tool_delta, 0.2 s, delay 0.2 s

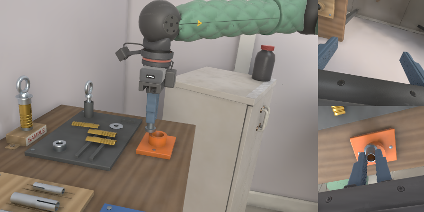R 3 230 584, -1 100 1, 17 -1 98, 15. L -330 63 -21, 0 100 0, -16 0 -99, 110. Base. Camera 302, 3 33 94, 100 -9 0

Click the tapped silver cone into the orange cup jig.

R483503504500499499485 L500500501500500500500 B500500500
